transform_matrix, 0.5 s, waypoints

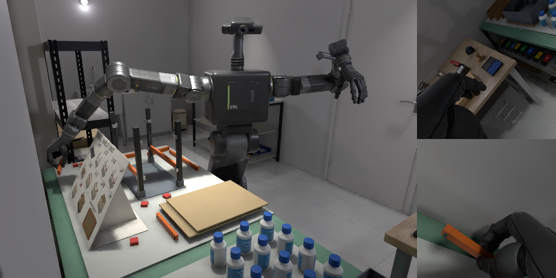R -19 -832 105, -1 4 -100, 16 -99 -4, 6, tips 15 38 124, 24 59 125, 6 59 125, -9 40 59, -20 37 55. L 297 369 407, 0 0 -100, -100 0 0, 96, tips 15 12 123, 21 -106 124, 4 -106 125, -13 -107 122, -28 -104 102. Base. Camera 1285 -469 598, -93 23 -30, 24 97 0
right matrix: 0.987 0.161 -0.007 -0.019 0.161 -0.986 0.036 -0.832 -0.001 -0.037 -0.999 0.105; gripper: 0.006; thumb: 0.015 0.038 0.124; index: 0.024 0.059 0.125; middle: 0.006 0.059 0.125; ring: -0.009 0.040 0.059; little: -0.020 0.037 0.055
left matrix: -0.004 -1.000 0.003 0.297 -1.000 0.004 0.005 0.369 -0.005 -0.003 -1.000 0.407; gripper: 0.096; thumb: 0.015 0.012 0.123; index: 0.021 -0.106 0.124; middle: 0.004 -0.106 0.125; ring: -0.013 -0.107 0.122; little: -0.028 -0.104 0.102
base: 0.000 0.000 0.000

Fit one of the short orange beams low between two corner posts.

right matrix: 0.908 -0.418 0.028 -0.088 -0.406 -0.894 -0.191 -0.834 0.105 0.162 -0.981 0.162; gripper: 0.000; thumb: 0.017 0.058 0.117; index: 0.022 0.049 0.121; middle: 0.006 0.049 0.121; ring: -0.010 0.040 0.058
